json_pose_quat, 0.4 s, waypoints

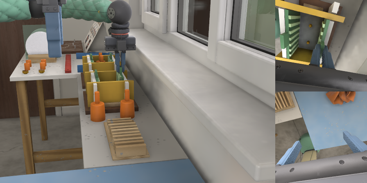R 617 -408 338, 0 0 -100, 0 -100 0, 110. L 813 204 133, 0 0 -100, 100 0 0, 7. Base. Camera 650 -1039 445, 17 94 -31, 98 -18 0
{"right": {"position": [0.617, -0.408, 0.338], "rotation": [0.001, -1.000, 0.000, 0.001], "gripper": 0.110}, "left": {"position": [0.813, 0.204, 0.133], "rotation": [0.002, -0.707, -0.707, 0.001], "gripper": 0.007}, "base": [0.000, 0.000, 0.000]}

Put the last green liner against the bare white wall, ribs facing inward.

{"right": {"position": [0.616, -0.408, 0.338], "rotation": [0.000, -1.000, 0.000, 0.000]}, "left": {"position": [0.813, 0.204, 0.121], "gripper": 0.000}}
